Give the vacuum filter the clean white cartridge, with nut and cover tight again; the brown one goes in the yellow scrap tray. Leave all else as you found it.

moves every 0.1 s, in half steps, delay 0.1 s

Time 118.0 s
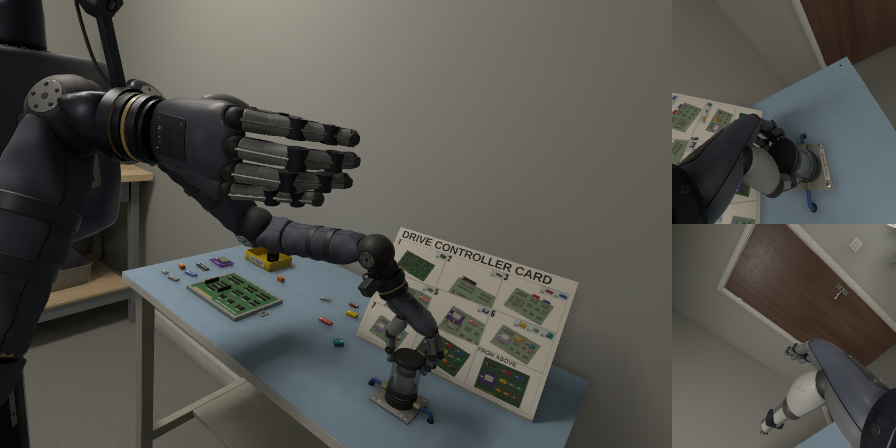C517 R496509345591497542542502409096t515488623i521606624m504606625r487607622l472604602e427580310 L551618425500600501415500552050t515484624i521420625m503419625r487426622l473425609e464577481

L499506504498598501500
L501506504500596502500
L501506502500580500500
L502506500500544500500
L500504500500516500500
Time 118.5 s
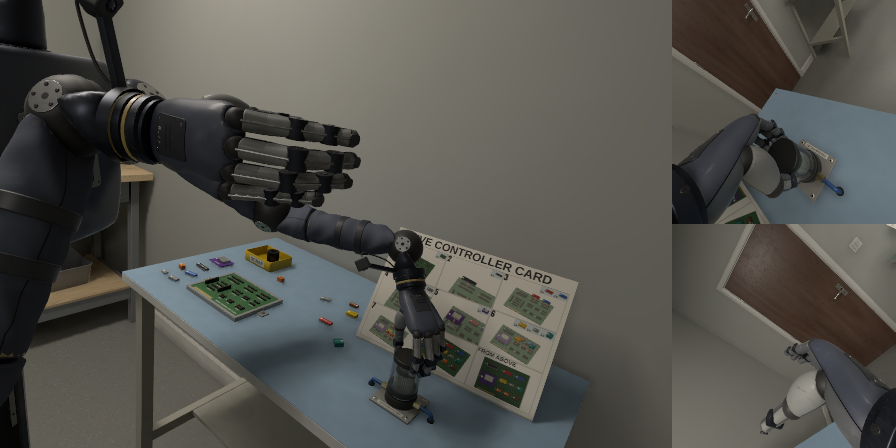C517 R496510345591497542542502409096t515488623i521606624m504606625r487607622l472604602e427580310 L551618426500600500469500595050t516484624i521420625m503419625r487426622l473425609e473567477

Lt501452482
hold
L500504498t499469492i500517497m501512498r500503500
L500504500t500495500i500503500m500502500r500501500
Lt500501500i500499500m500499500r500499500l500499500
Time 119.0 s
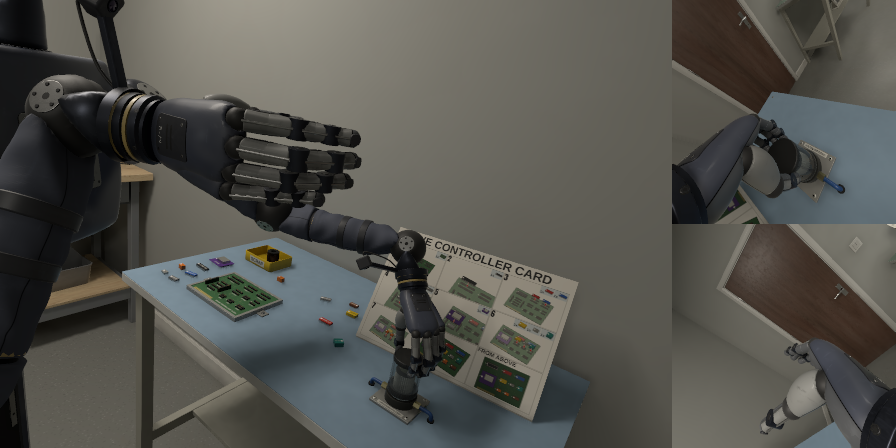C517 R496509345591497542542502409096t515488623i521606624m504606625r487607622l472604602e427580310 L551618426500600500470500595051t515485624i521420625m503419625r487426622l473425609e473567477

L502502500t501502500i500497500m500497500r500497500l500497500
L500502500500486502500t500502500i500496500m500496500r500496500l500495500
L500500498500452500500t500506499i500494500m500494500r500491500l500491500
L500498498500422500500t499515499i500487500m500487500r500484500l500484498
L499494498500408500500t499516499i500486500m501486500r500482500l500483497e462538525
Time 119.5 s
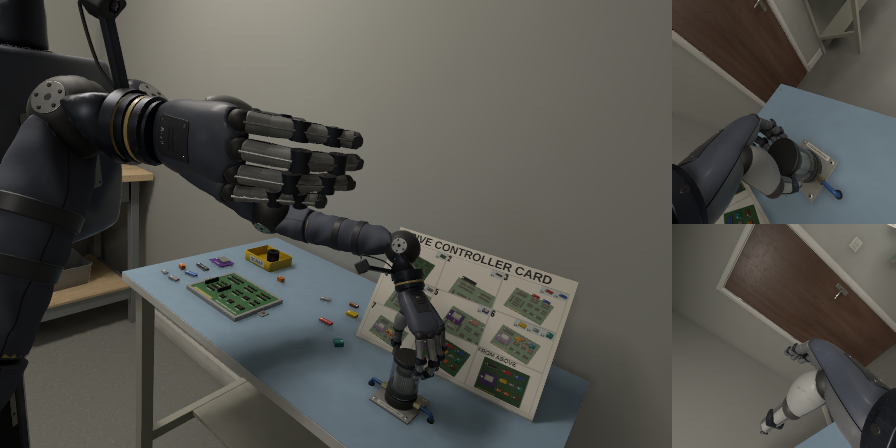C517 R497510345591497542542503409096t515488623i521606624m504606625r487607622l472604602e427580310 L551619426500600501442499582067t516493624i521412626m503411626r487416622l473415609e469571482

L499494496500406500500t500510500i500491500m501491500
L501496494500404500500i500498500m501499500
L505498495500398500500t500499501
L505496497500394498500
L504496499502390499500
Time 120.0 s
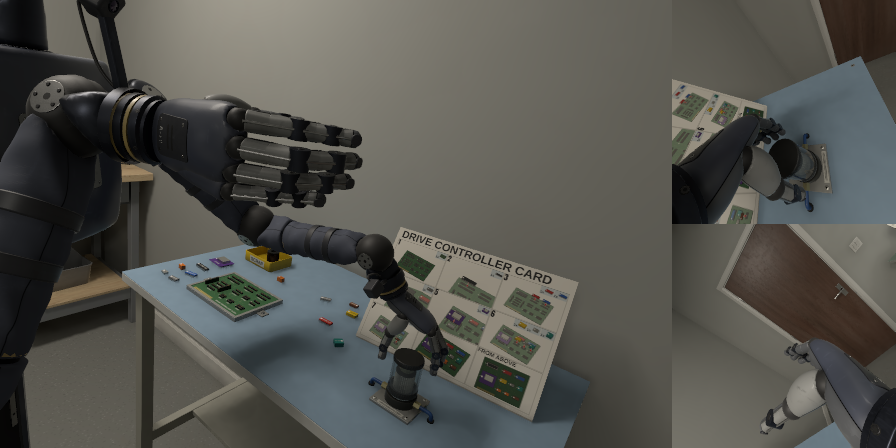C517 R497510345591497542542502409096t515488623i521606624m504606625r487607622l472604602e427580310 L552617425500600499400500505084t515503624i521404626m504404626r487404622l473403606e464580476

L511496505502408500500
L529496516502450500500
L535500532
L523500547
L517500554
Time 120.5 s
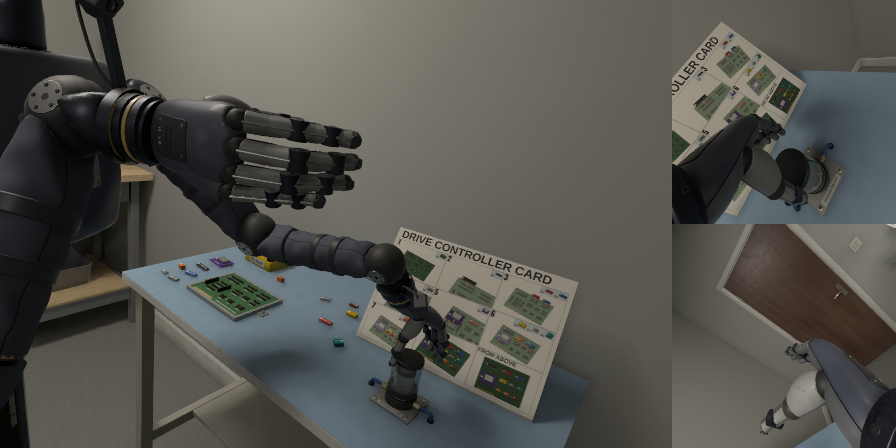C517 R496510345591497542542503409096t515488623i521606624m504606625r487607622l472604602e427580310 L557617430500600500407500464093t517512623i521404626m504404626r487404622l473403606e467578466

L531500549t498488502
L548500529t501486503
L557502502t505485503
L550502474t508488502
L533502451t510492501
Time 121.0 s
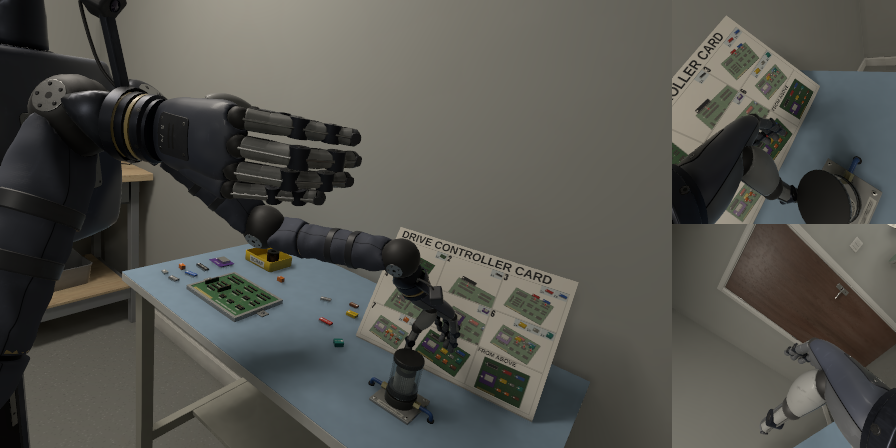C517 R497510346591497542542502409096t515488623i521606624m504606625r487607622l472604602e428580310 L568617436500600500407500464077t508496625i521404626m504404626r487404622l473403606e472572464

R497500495 L513500441t511499501
L488500441t510506500
L468502455t506511500
L451504473t502514499
R499498504 L447504499t498514499
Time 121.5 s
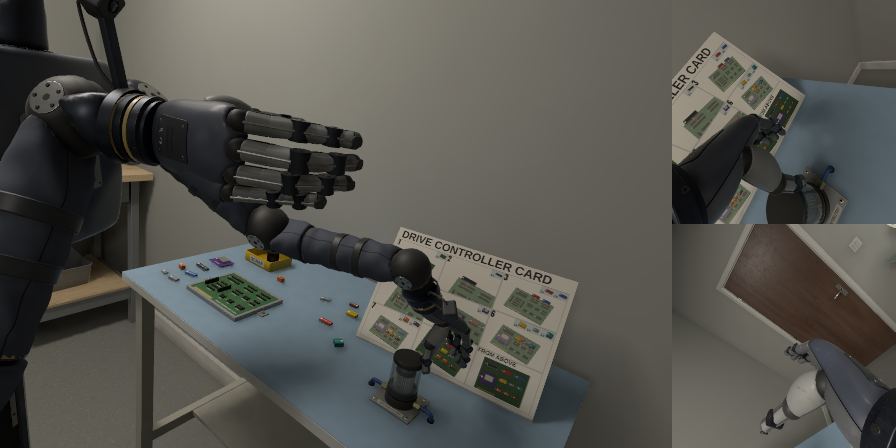C517 R497510345591497542542503409096t515488623i521606624m504606625r487607622l472604602e427580310 L565617424500600500407500464075t524494625i521404626m504404626r487404622l473403606e472573457

R499498504 L448504524t494513498e472534546
L462504542t492509498e476524552
L484504556t490504499e486512548
L506502555t489497500
L530500551t488493501
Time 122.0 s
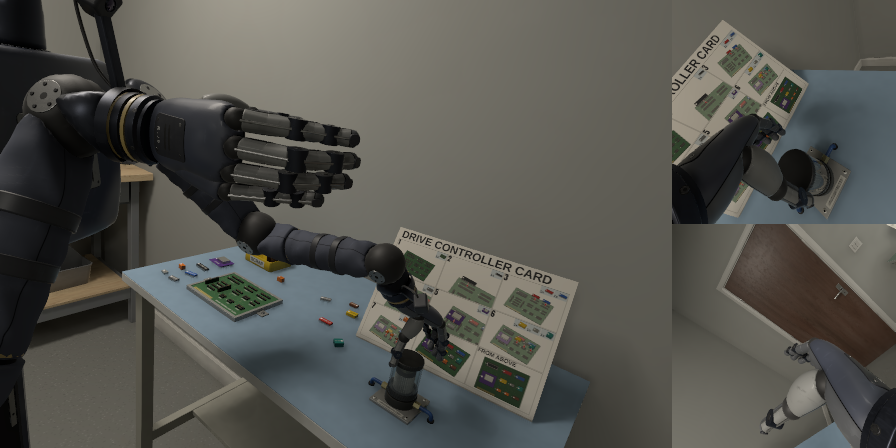C517 R496509345591497542542502409096t515488623i521606624m504606625r487607622l472604602e427580310 L557617432500600500407500464096t517514622i521404626m504404626r487404622l473403606e467578468

L549502533t493489502
L557502504t500489502
L550502476t504491502
R500502494 L535500451t508492502
L514500439t511497502
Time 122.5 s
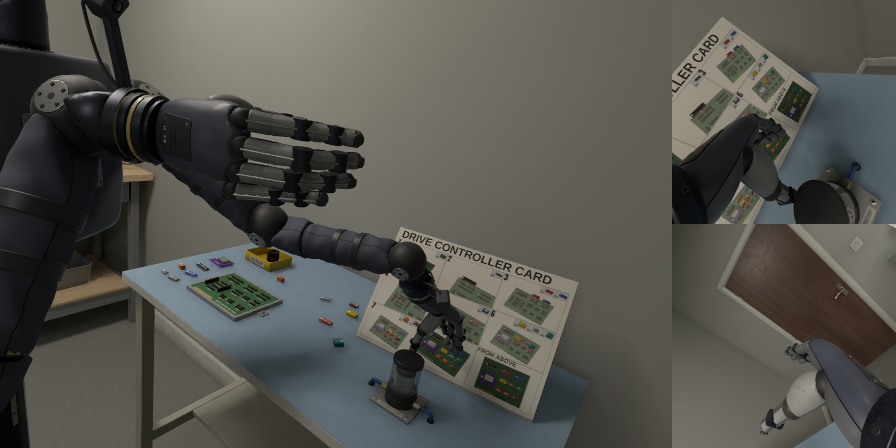C517 R497510346591497542542502409096t515488623i521606624m504606625r487607622l472604602e428580310 L569618434500600500407500464077t504495624i521404626m504404626r487404622l473403606e473570461

R497500495 L490502435t514503501
L468504448t512510500
L450506469t507515499
R495498503 L443504498t501516498
R497498505 L446502525t497513498
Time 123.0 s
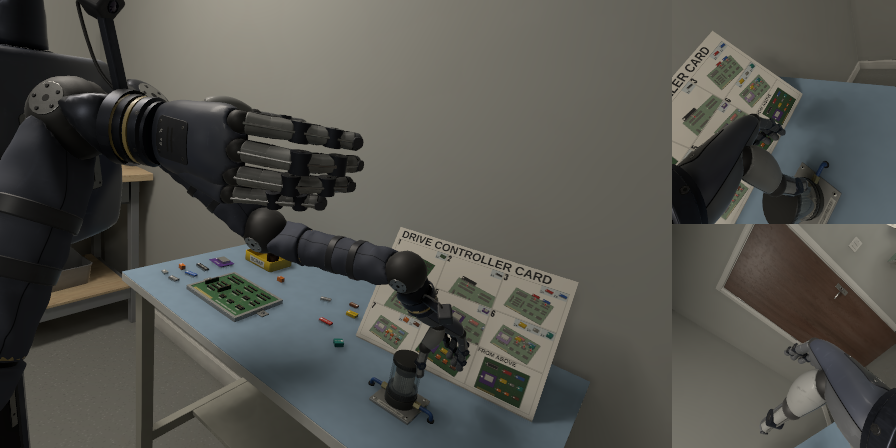C517 R496510344591497542542503409096t515488623i521606624m504606625r487607622l472604602e427580310 L562618423500600500407500464081t524499625i521404626m504404626r487404622l473403606e470575459

L451506529t493510498
L457510507t491504499
L464512489t492499500
R500500498 L479506484t497495501
Lt499494502
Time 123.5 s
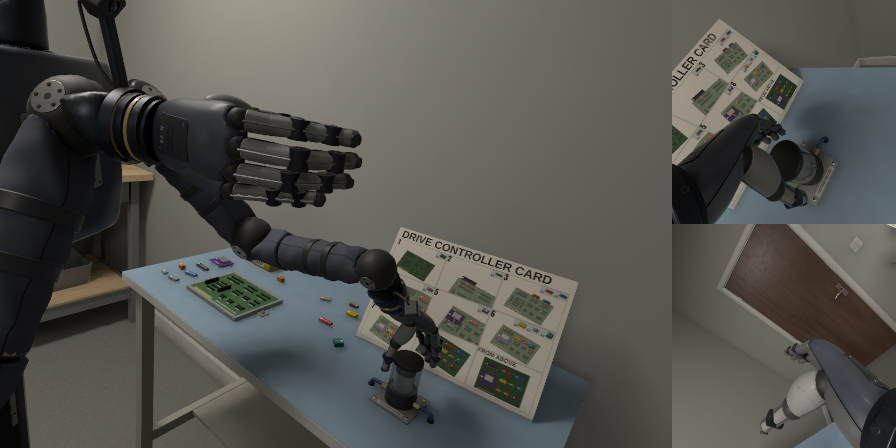C517 R496510345591497542542502409096t515488623i521606624m504606625r487607622l472604602e427580310 L552620425500600500407500464088t515507623i521404626m504404626r487404622l473403606e464581464

L500500498t500495501
hold
Lt500492500i500507500m500507500r500507500l500506503
Lt500488500i500511500m500512500r500511500l500510503
Lt500488500i500511500m500511500r500511500l500510503
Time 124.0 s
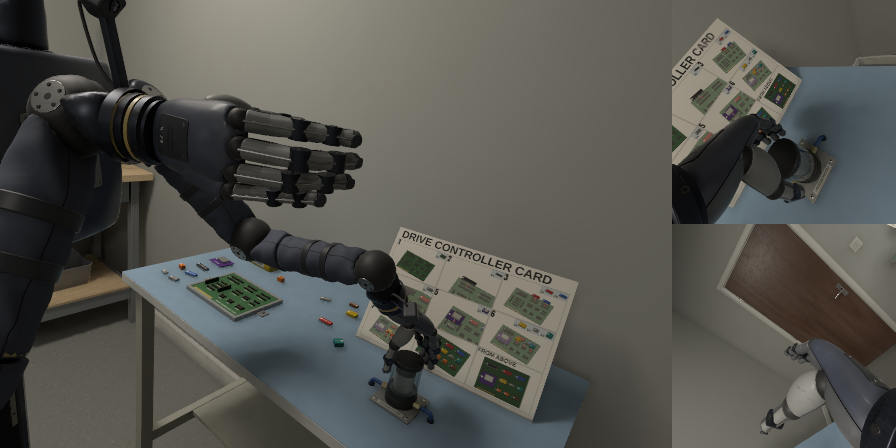C517 R497510346591497542542502409096t515488623i521606624m504606625r487607622l472604602e427580310 L552620425500600500407500464072t515497624i521410626m504410626r487409622l473408608e464581464

Lt500489500i500511500m500512500r500511500l500512501
Lt500489500i500511500m500512500r500512500l500512500
Lt500490500i500511500m500512500r500512500l500511500
Lt500496500i500502500m500502499r500505500l500502500
Lt501476495i499510498m500506497
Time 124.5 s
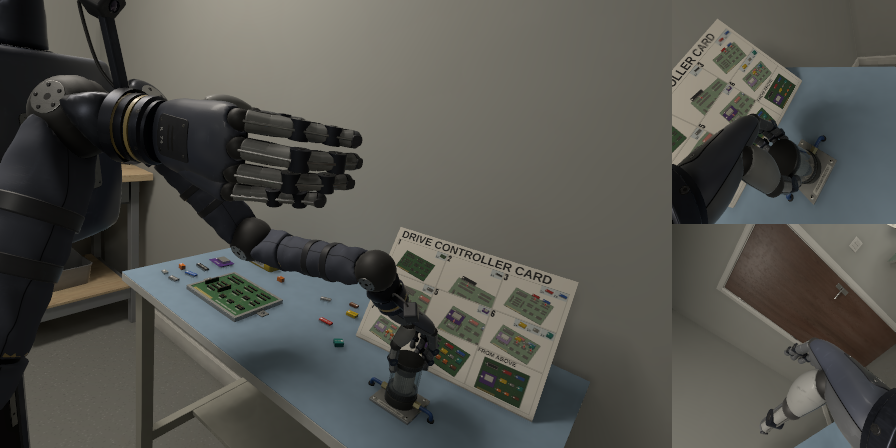C517 R497510345591497542542502409096t515488623i521606624m504606625r487607622l472604602e427580310 L552620425500600500407500464053t515489625i521421626m504420627r487426622l473424609e464581464

Lt503458488i499520496m500511496
Lt504452483i499525494m500514496
L500498502500514500500t504452482i499529493m500519496l500501500
L500500502500546500500r500503500l500504500
L500500502500572500500
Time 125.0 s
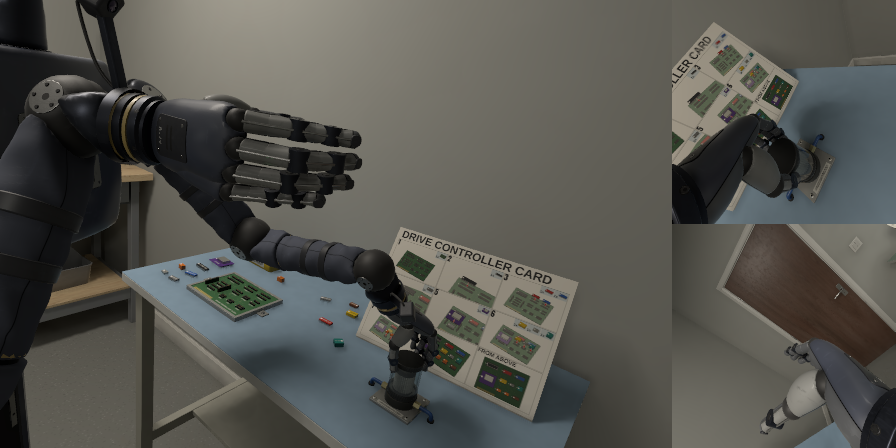C517 R496510345591497542542503409096t515488623i521606624m504606625r487607622l472604602e427580310 L552620425500600500403500478050t517484624i520420625m502419626r487425622l473423609e463582468

L498500501500582500500m502519495
L498500501498584500500t500453482i500530493r501507498
L498500500498584500500
L498498500498574500500t495453482r501505499
L499500498500490500500t489454482i500531492r500499500
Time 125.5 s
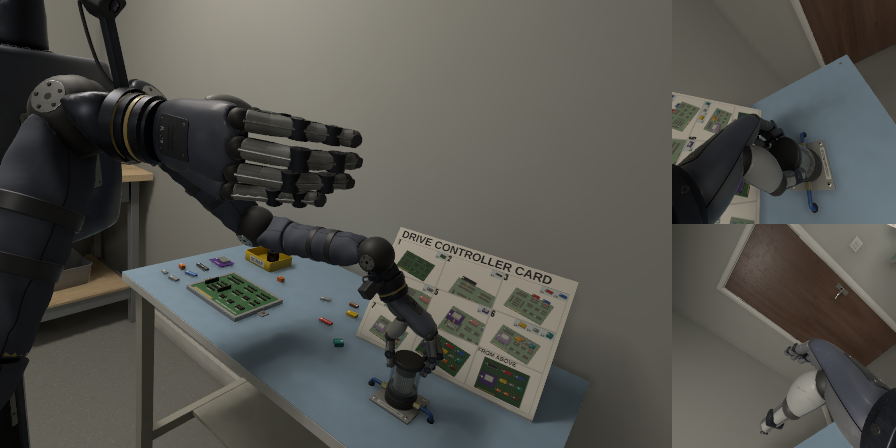C517 R497510346591497542542502409096t515488623i521606624m504606625r487607622l472604602e427580310 L552620426500600501411500546046t531481624i519419626m500422625r487432621l473426609e464577481

Lt482456482r500495501
hold
Lt488455481i500530492m504520494r501506499
hold
Lt492462488i501524495m502516496r501505499
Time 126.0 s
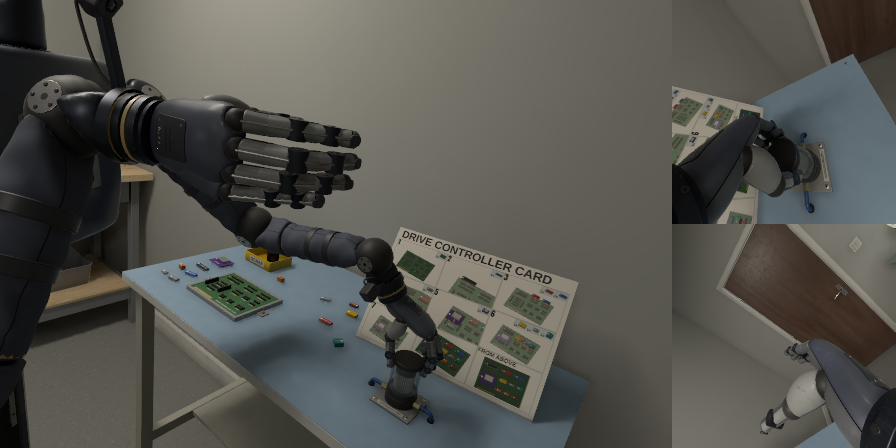C517 R496510345591497542542503409096t515488623i521606624m504606625r487607622l472604602e427580310 L551620425500600501405500530049t522484624i520421625m503420626r487428622l473426609e463579479

L501498502t495484497i500509499m500506499r500501500
Lt500499500i499499500m498499500r500498500l500499500
L500496502t500501500i499497500m499498500r500496500l500498500
L500492502t499502500i500496500m500496500r500495500l500496500
L500470502t499503500i500496500m500496500r500495500l500495500
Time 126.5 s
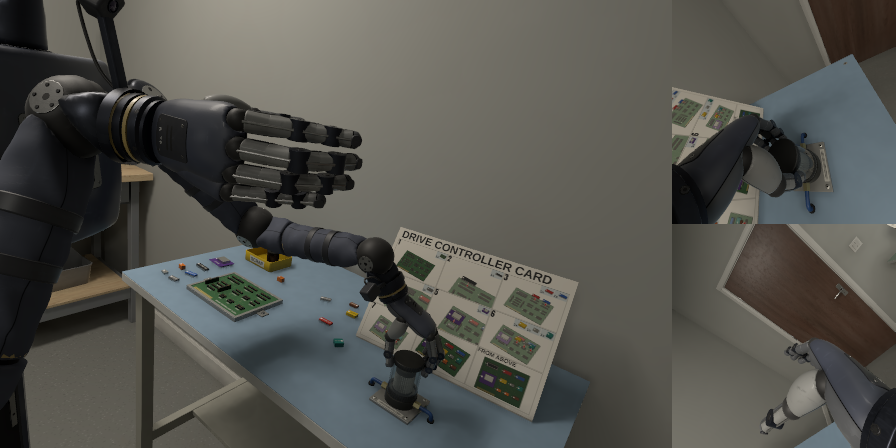C517 R497510345591497542542503409096t515488623i521606624m504606625r487607622l472604602e427580310 L551619425500600501405500531054t523487624i520418625m501417626r487425622l473424609e463579479

L501442504498500500500t496512499i500489500m501490500r500487500l500486500
L505412520487494503500t493521499i501483500m502483500r500481500l500483498
L510396540472486505500t494521499i501482499m502482500r501481499l500483495
L516402568454476509500t496512500i501490500m502490500r501486499l500490496
L519420587439470511500t498502500i500499500m501498499r500492500l500492497
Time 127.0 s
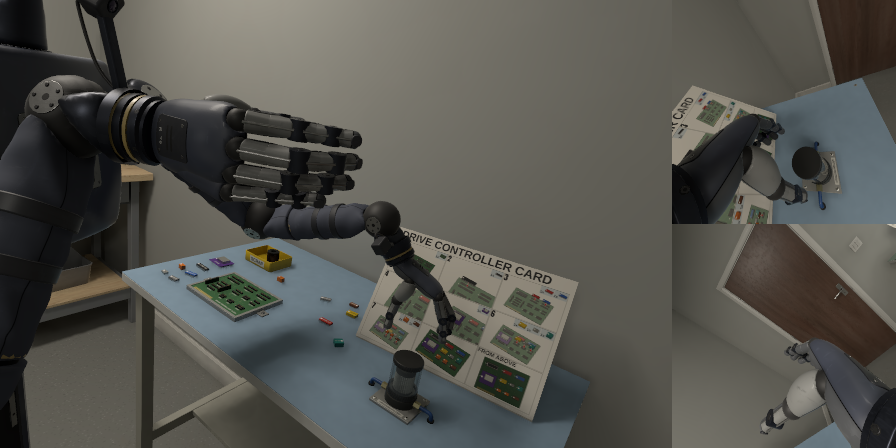C517 R496510345591497542542503409096t515488623i521606624m504606625r487607622l472604602e427580310 L554597432498598481402502521096t516510624i521397625m503398626r488402621l473405607e465574486

L517446579446472511500l499494497
L513466555463480507500i500501500
L506484524481490503500
L503494505
hold
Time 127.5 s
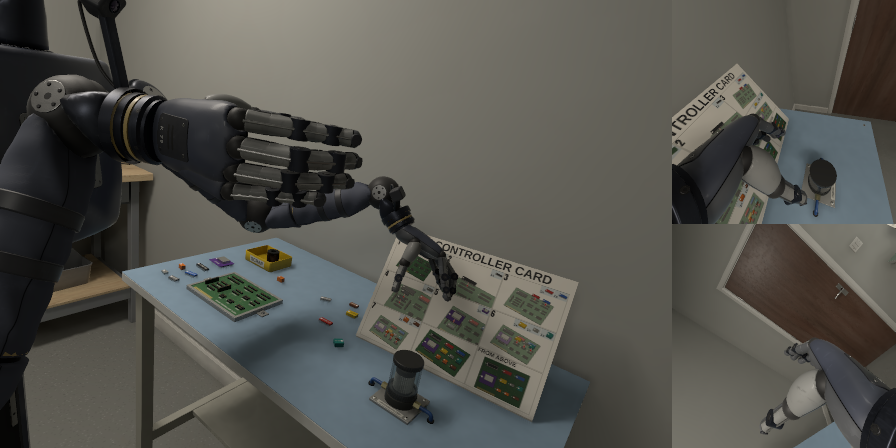C517 R496510345591497542542502409096t515488623i521606624m504606625r487607622l472604602e427580310 L556589444497588453400500506092t515508624i520403627m504399625r487398622l473401605e462574492

hold
hold
hold
L498500500
L498500501
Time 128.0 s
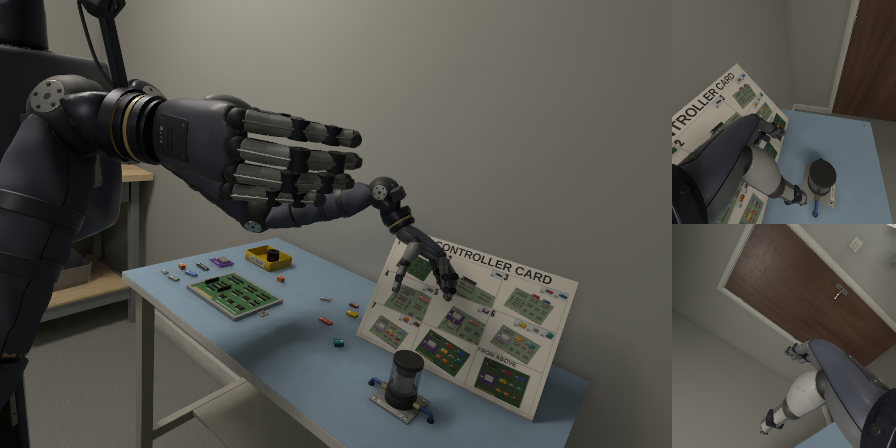C517 R496510345591497542542502409096t515488623i521606624m504606625r487607622l472604602e427580310 L556589444497588453400500506092t515508624i520403627m504399625r487398622l473401605e462574492

hold
hold
L500500500
hold
hold
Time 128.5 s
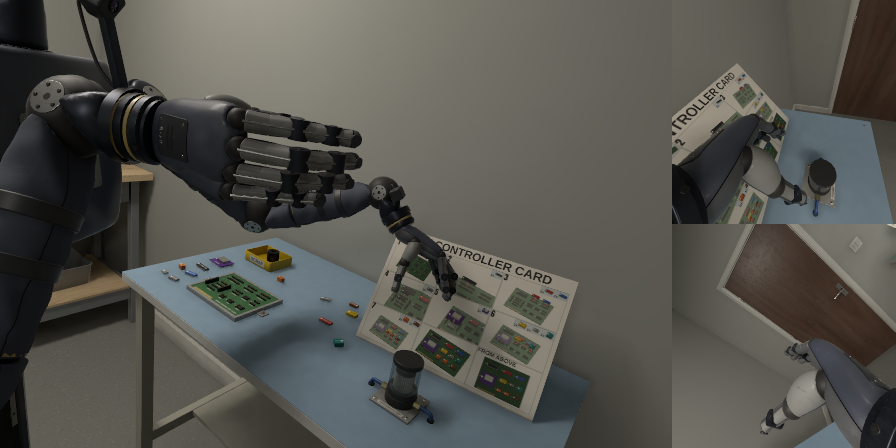C517 R496510345591497542542502409096t515488623i521606624m504606625r487607622l472604602e427580310 L556589444497588453400500506092t515508624i520403627m504399625r487398622l473401605e462574492

hold
hold
hold
hold
hold
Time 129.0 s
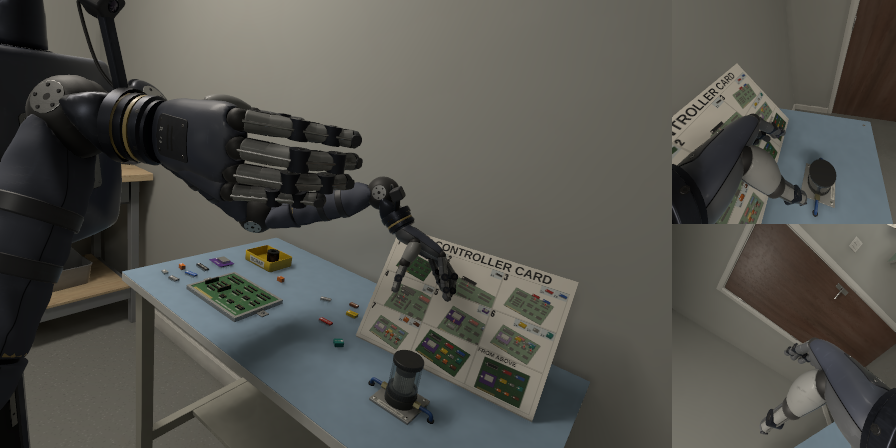C517 R496510345591497542542502409096t515488623i521606624m504606625r487607622l472604602e427580310 L556589444497588453400500506092t515508624i520403627m504399625r487398622l473401605e462574492

done
